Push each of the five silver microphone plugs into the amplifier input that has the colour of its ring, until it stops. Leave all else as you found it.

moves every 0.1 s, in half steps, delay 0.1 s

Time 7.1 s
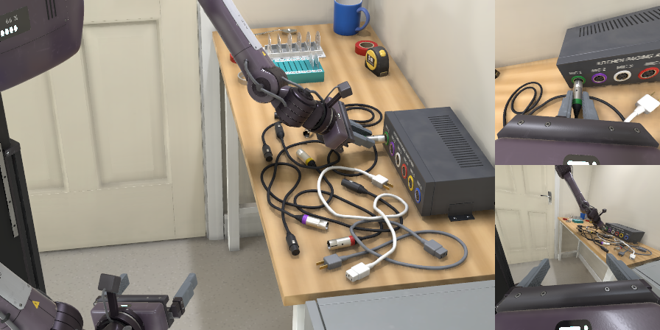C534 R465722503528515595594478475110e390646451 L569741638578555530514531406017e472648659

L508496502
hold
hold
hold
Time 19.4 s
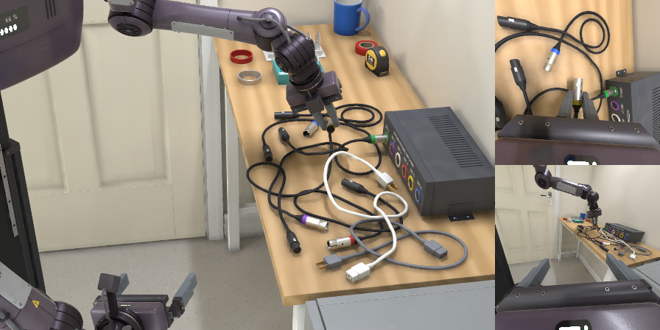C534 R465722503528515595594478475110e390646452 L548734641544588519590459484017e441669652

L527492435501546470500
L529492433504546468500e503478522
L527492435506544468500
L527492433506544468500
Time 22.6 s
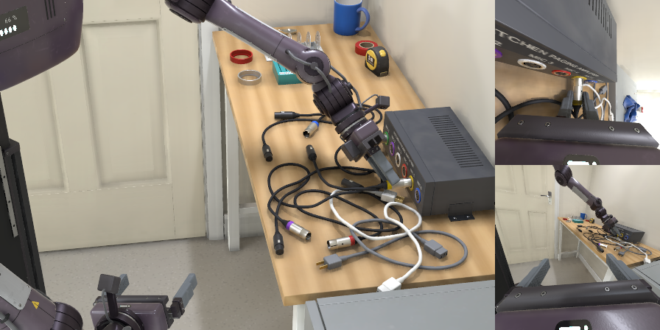C534 R465723503528515595594478475110e390646452 L575741595556560443508428432017e472660648

L502498498
L508496500502498498500
L512496503502498498500
hold
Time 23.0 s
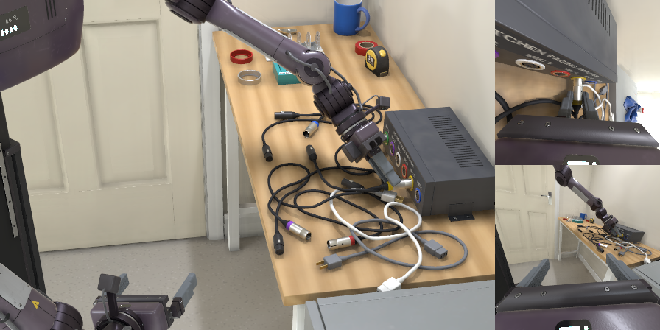C534 R465723503528515595594478475110e390646451 L576741595556561444509428431017e472660648

hold
hold
L510494502
L520494505500500500500
L526494505
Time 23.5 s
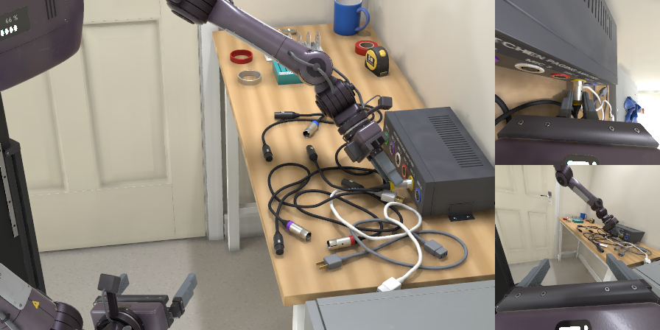C534 R465722503528515595594478475110e390646451 L577741595556561443509428431017e473660647

L528496505
L526496505
L518496505
L508496502500496496500
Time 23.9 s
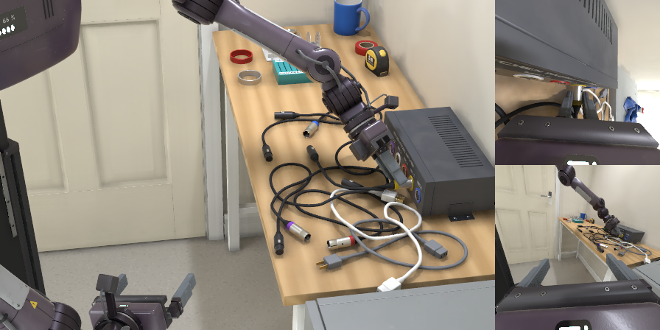C534 R464722503528515595594478475110e390646452 L579741595554562442509428431017e477660644

L498496502
L496496502
hold
hold
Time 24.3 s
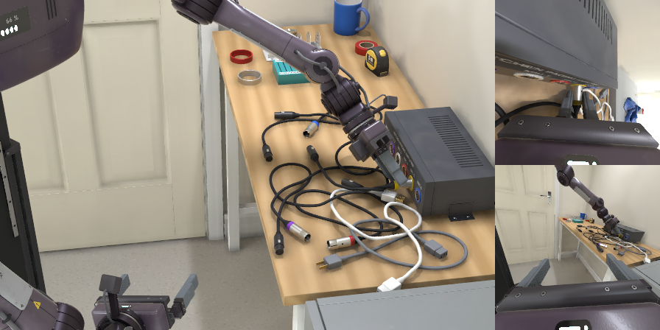C534 R465723503528515595594478475110e390646452 L579741595555561443509428431017e475660646

L498494500
hold
L498496500500498498510
L498496502500498498508
hold
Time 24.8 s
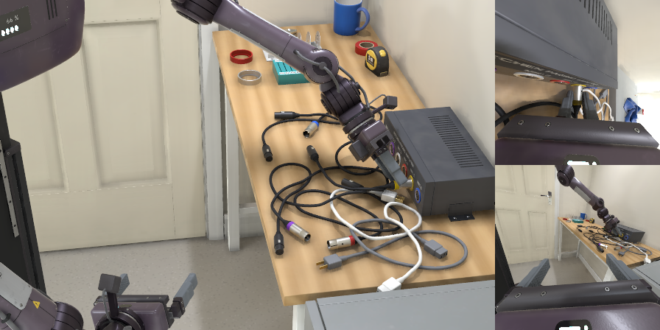C534 R465723503528515595594478475110e390646451 L579741595555561443509428431017e475660646

hold
hold
hold
L496498498
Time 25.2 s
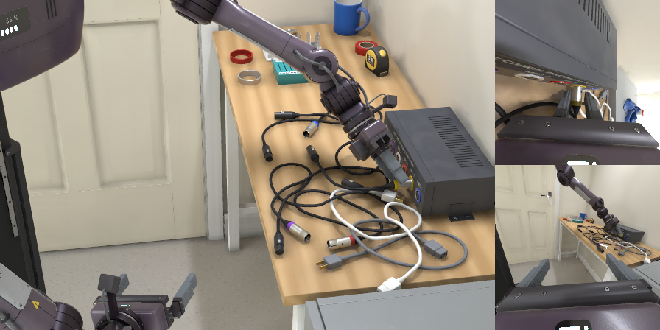C534 R465722503528515595594478475110e390646451 L579740596556561444509428431025e475660646

hold
hold
hold
hold
L477478511
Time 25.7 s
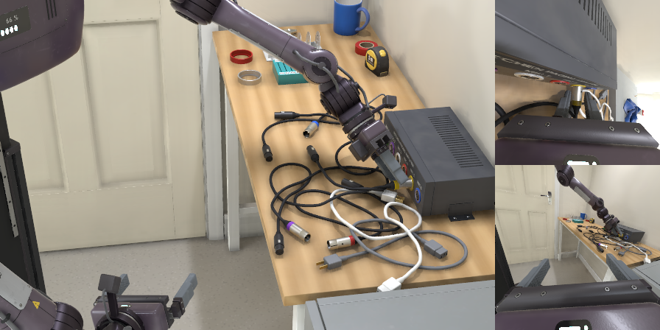C534 R465723503528515595594478475110e390646451 L579741595556561444509428431025e475660646

L459462520496498504511
L448460507485488517500e458490540
L440468489476478533500e457502524
L439476479474472539500
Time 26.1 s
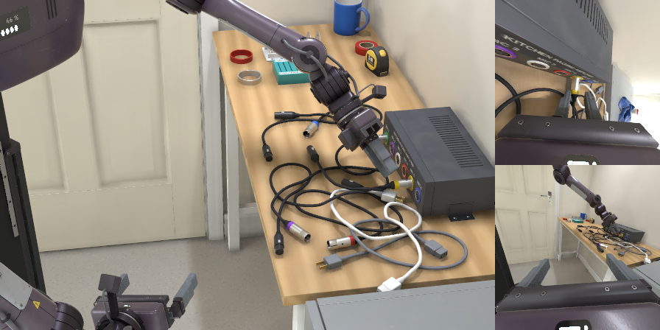C534 R465722503528515595594478475110e390646451 L572735598555561443517425435025e468658654

L443480475474472539500
L445484475474472541500
L449488476474472541500
L453492478476470541500
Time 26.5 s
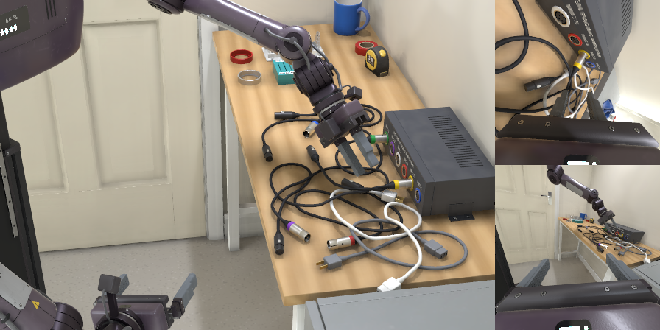C534 R465723503528515595594478475110e390646452 L559730593548566442552425458036e459659657

L455494478476470541500
L457498478478470541500
L459498478478470541500
L461496478480470541500
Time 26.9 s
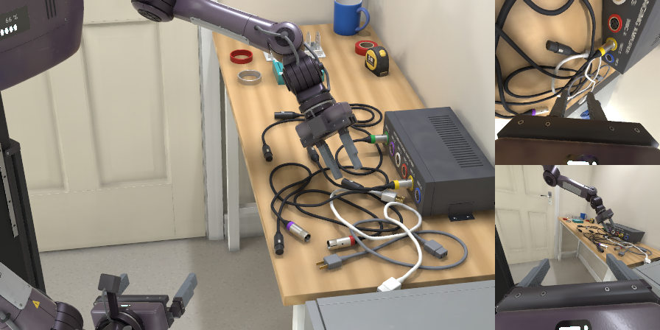C534 R465722503528515595594478475110e390646452 L549730588540569440580442487036e453663655

L459498480482470541500
L459498478482470541500
L457500478482470541500
L459500480482468543500
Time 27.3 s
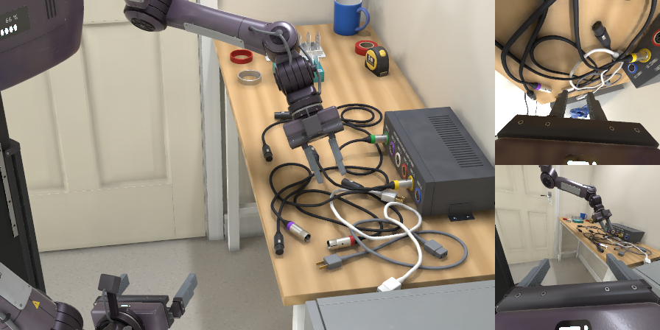C534 R465723503528515595594478475110e390646452 L541730583532571438594470515036e449667652

L457502480484468543500
L455504478486468543500
L455506478486468543500
L455508478488470541500
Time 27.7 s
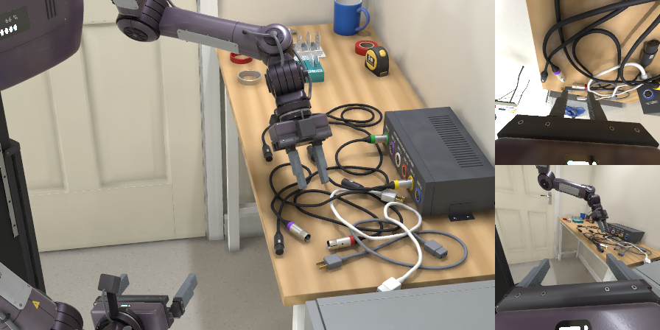C534 R465723503528515595594478475110e390646452 L532730579524573436591505540036e445671648

L457508480490472540500
L465506484492476532500
L477504489495484522500
L488502495498492510500
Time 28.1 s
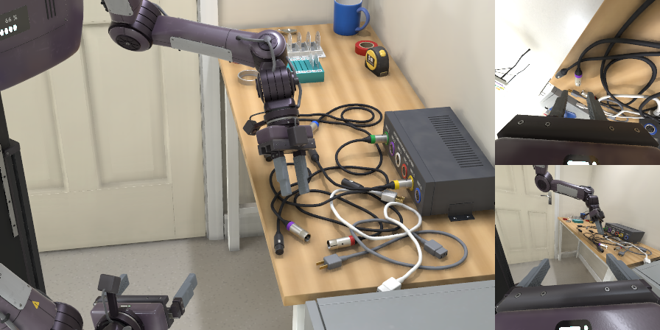C534 R465723503528515595594478475110e390646452 L523732574517574435575534557036e442674644

L496498500498498502500
hold
hold
L502514490500500500487
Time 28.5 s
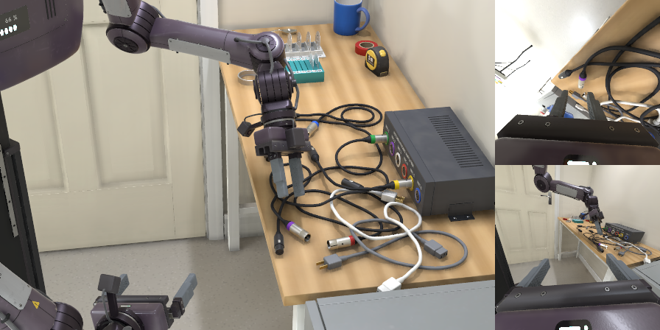C534 R465723503528515595594478475110e390646452 L522733574516573434571538559036e441675644

L505530480
L507538474500500498500
L507540474e511516471
L505536480
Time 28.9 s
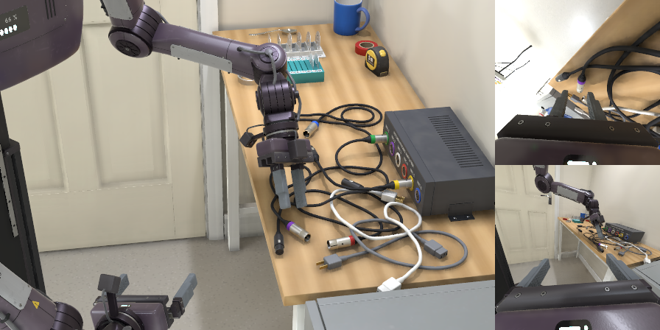C534 R465723503528515595594478475110e390646452 L523738570516573434571538559036e443676641

L501526484
L496520492
L496516498
L496508500
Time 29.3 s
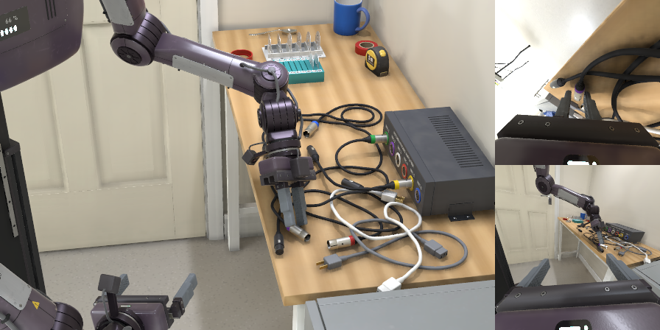C534 R465723503528515595594478475110e390646451 L524745566516573434571538559023e444678637

hold
hold
L498502500500500500477
hold
hold
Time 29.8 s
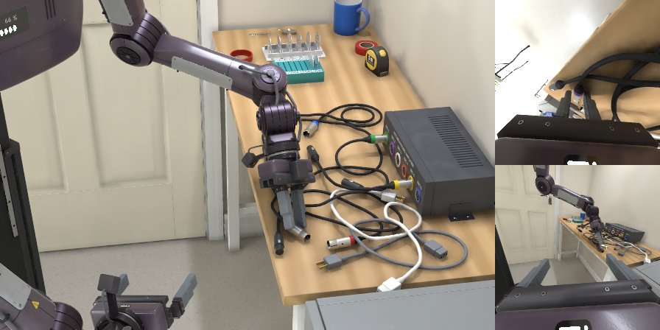C534 R465722503528515595594478475110e390646452 L524746566516573434572537559023e444678637

hold
L498500500
hold
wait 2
L498474502
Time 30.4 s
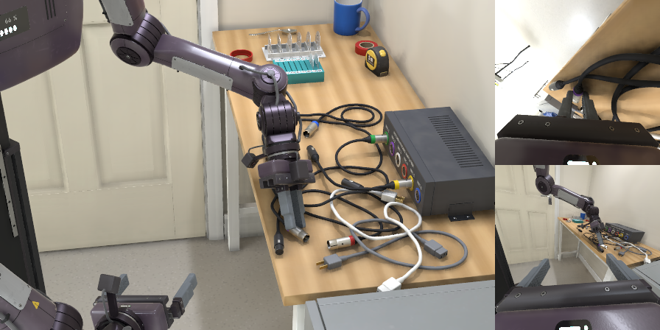C534 R465723503528515595594478475110e390646452 L524746566516573434572538559017e444678637

L502448508504496500500
L517432531516488501500
L531430556526478501500
L539438572532470502500
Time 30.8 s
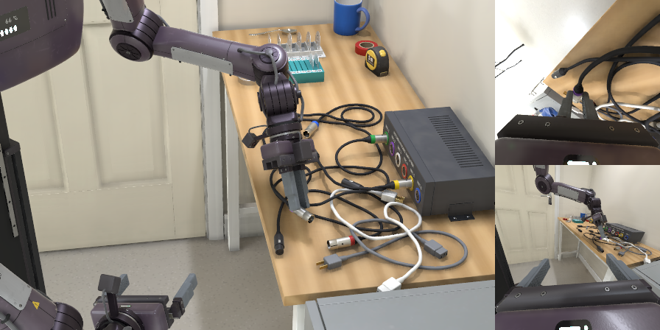C534 R465722503528515595594478475110e390646451 L527735571520578441567533567017e443677639

L544450578534464500500
L546468580534462496500
L546484580534462494500
L544494580532462492500
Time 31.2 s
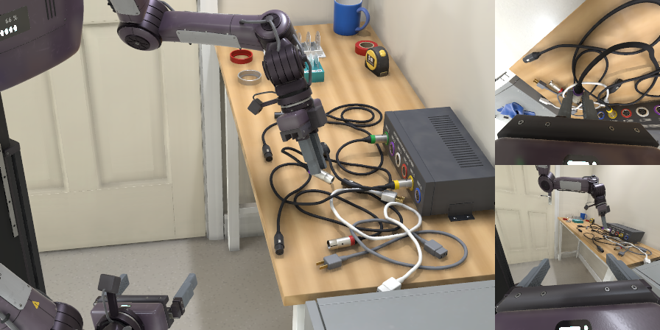C534 R465723503528515595594478475110e390646452 L537726588534589471546512588017e447674645

L546496580533462488500
L544500582531462483500
L542502582529462481500
L542506580529464479500
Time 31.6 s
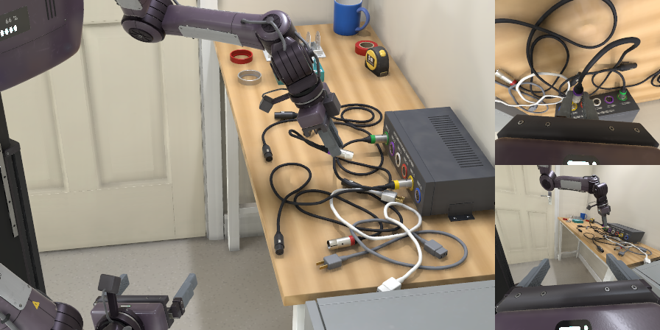C534 R465723503528515595594478475110e390646451 L547726606546589504517487598017e449671648

L542512578527466477500
L543520570523470477500
L543526560519476479500
L542532540511488486500
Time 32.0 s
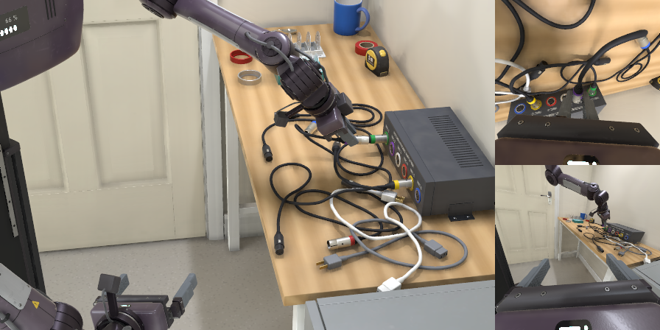C534 R465722503528515595594478475110e390646451 L557730622555577533489468594017e457661656

L539538520504496494500
L534536508
L528528503
L516514503
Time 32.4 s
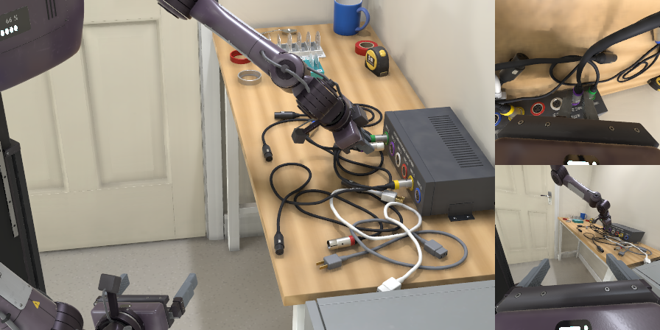C534 R465723503528515595594478475110e390646451 L566738627556573538483465592017e466660653

hold
L496498500
hold
hold
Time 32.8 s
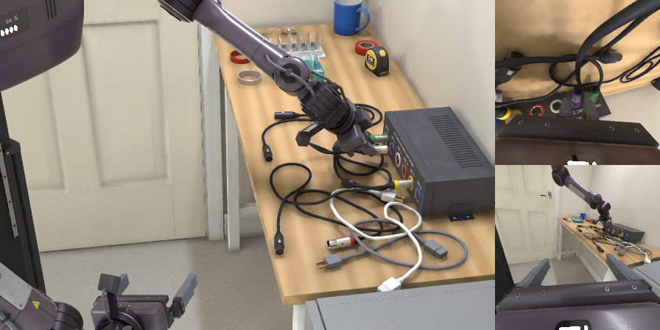C534 R465722503528515595594478475110e390646451 L568739627557574537484466592017e467661651

hold
L506500500500502498500
L514500501
L514498501
L508498500
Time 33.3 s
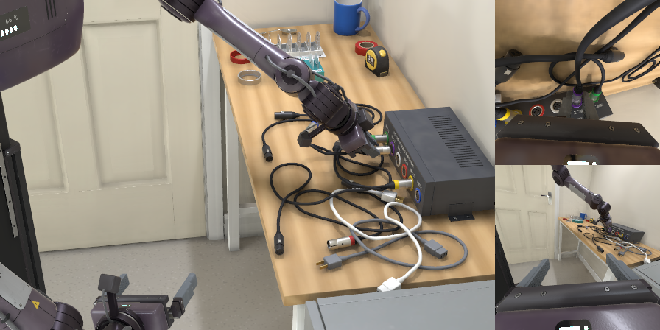C534 R465723503528515595594478475110e390646451 L570740627557573537484466593017e468661650

L506498502
L510496502
hold
hold
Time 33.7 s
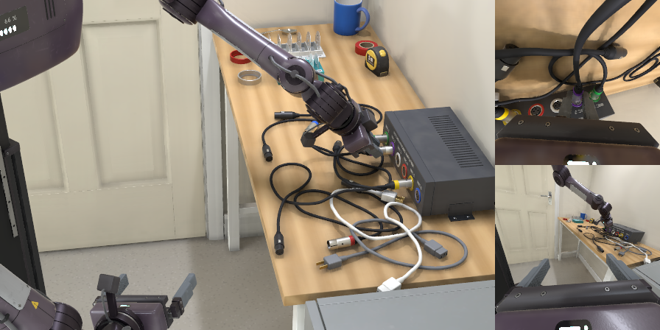C534 R465722503528515595594478475110e390646451 L571740627557574537484465593017e469661649

hold
L506494504
L502494504
hold
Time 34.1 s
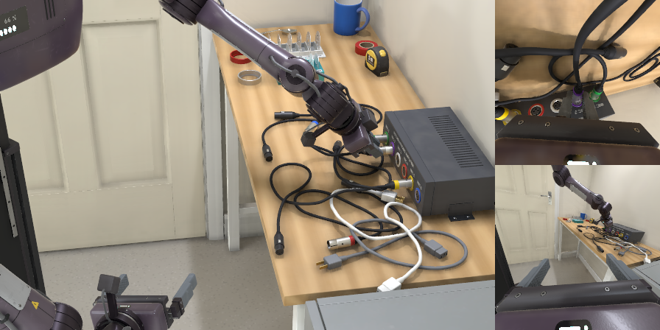C534 R465723503528515595594478475110e390646452 L571740627557574537485466593017e469661649

L504494504
L508492504
L512492505
hold
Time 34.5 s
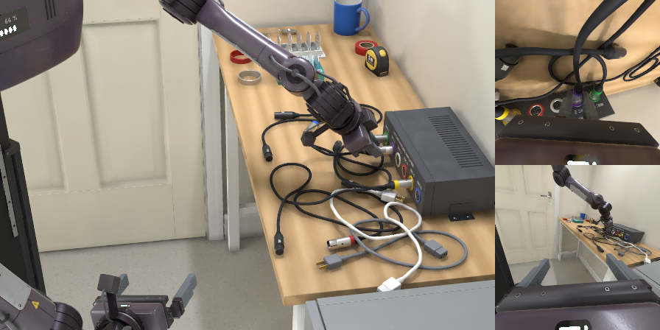C534 R465722503528515595594478475110e390646452 L571740627556574537485465593017e469661649

L512494505
L512494505498500496500
hold
hold
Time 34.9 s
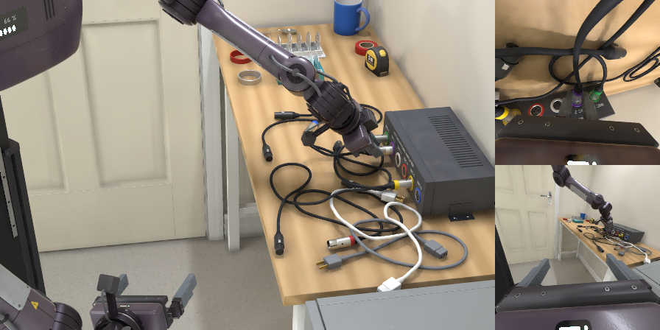C534 R465722503528515595594478475110e390646452 L571740627556574536485466593017e469662649

L502492504
L494492504502502496500
hold
L496494502
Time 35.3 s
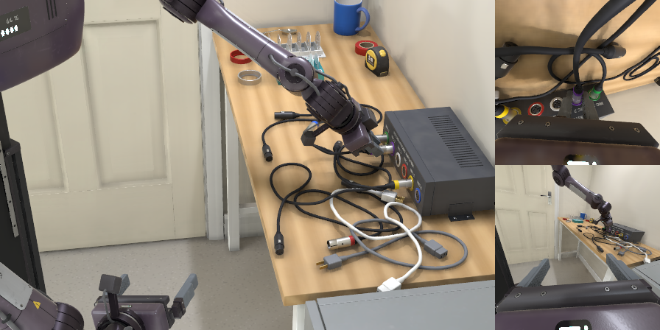C534 R465723503528515595594478475110e390646452 L571739627557573537485466593017e468661650

L504494502502500500500
L508496502
L510496502
hold
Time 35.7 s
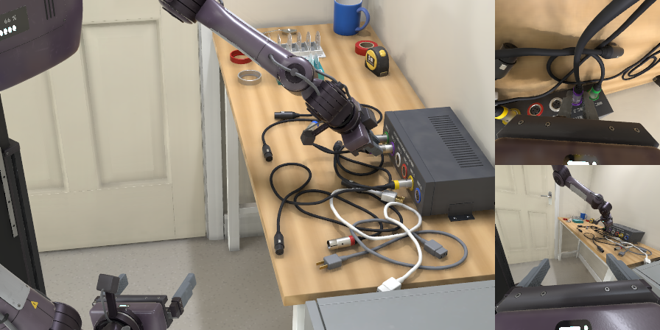C534 R464722503528515595594478475110e390646451 L571739628557573537485465592017e469661650

hold
hold
L500498500500502496500e506492504
L494498500e504490508
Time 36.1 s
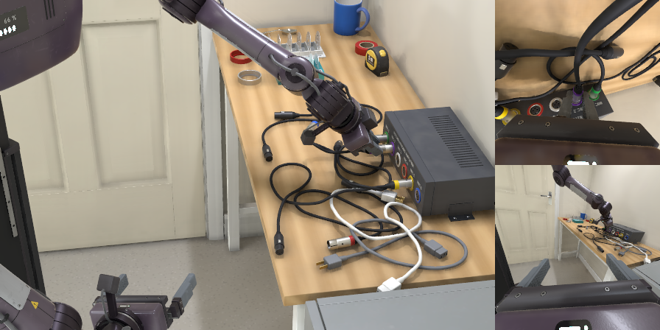C534 R465722503528515595594478475110e390646452 L571739628557573537485465592017e469661650

L496500500500502496500
L500498500500502496500
L506496500
L508496502
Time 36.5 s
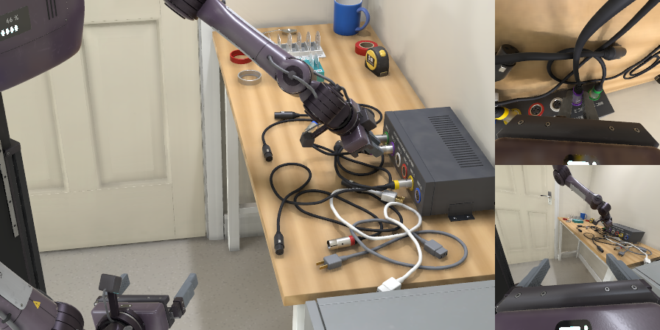C534 R465723503528515595594478475110e390646452 L571740627559572536486465593017e469659651

L506498500
hold
hold
L510496502
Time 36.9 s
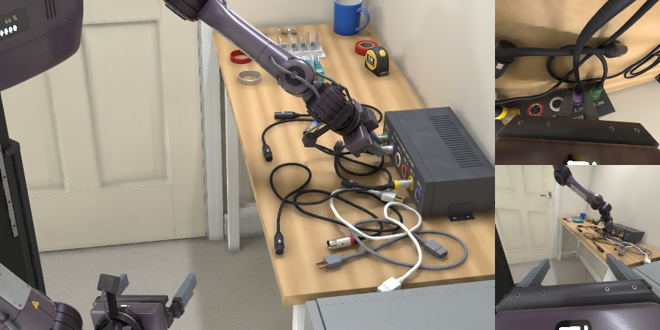C534 R465722503528515595594478475110e390646451 L572739627559572537485465592017e470660650

L520498505
L524498505
L526496505500502498500
L526496505
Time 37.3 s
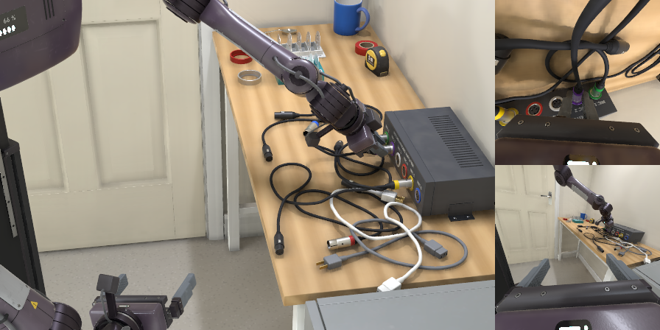C534 R464722503528515595594478475110e390646452 L574740628558572537486464592017e471660648

L516496505
L508496502
L498496502
L496496500
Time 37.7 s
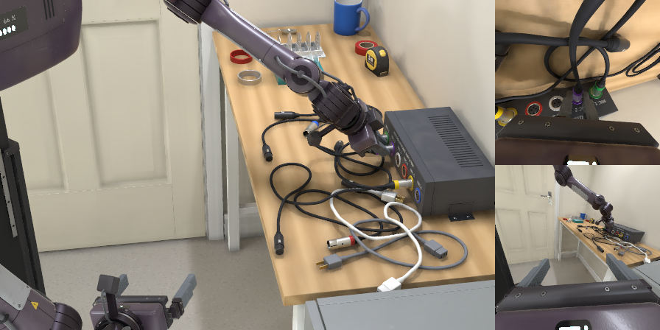C534 R465723503528515595594478475110e390646452 L574740628558572537486464592017e472660648

L496496500
hold
hold
hold
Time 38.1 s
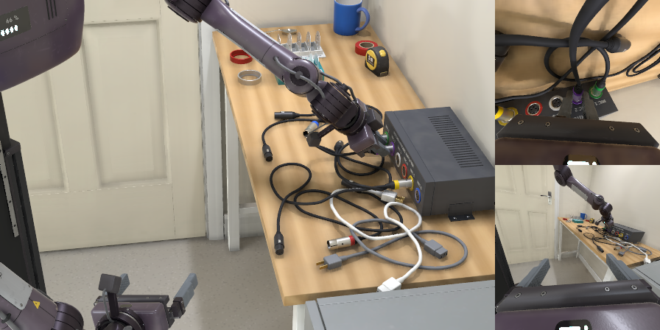C534 R465723503528515595594478475110e390646452 L574740628559572537486464592017e471660649

hold
hold
L494494502
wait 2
L494494500502498500510
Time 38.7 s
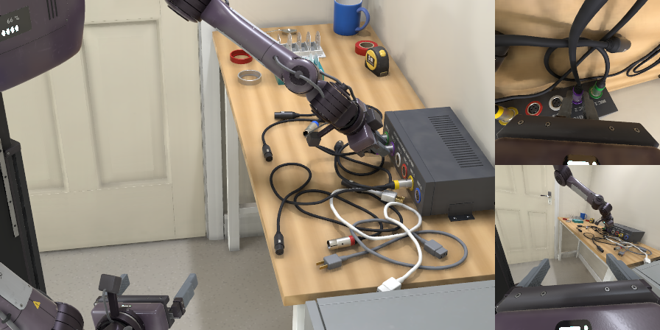C534 R465723503528515595594478475110e390646451 L574740628560572536486465593017e471660649

L496494500502498500508
hold
L496496502
hold
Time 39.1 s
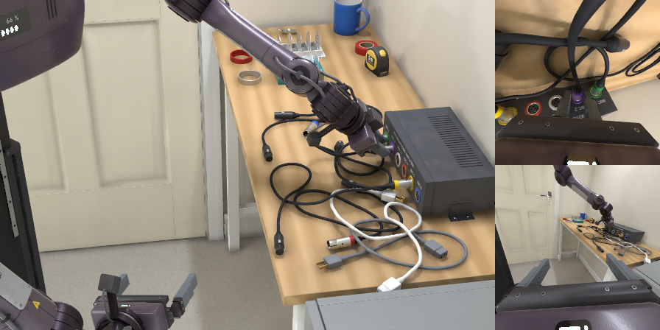C534 R465722503528515595594478475110e390645451 L574739628559572537486464592026e471660649

hold
hold
hold
hold
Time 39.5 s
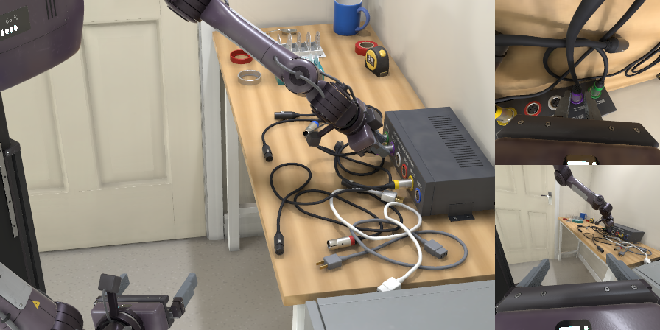C534 R465723503528515595594478475110e390646451 L574739628559572537486464592025e471660649

L496496500
hold
L490486496
L477470487
L462462466496502498511
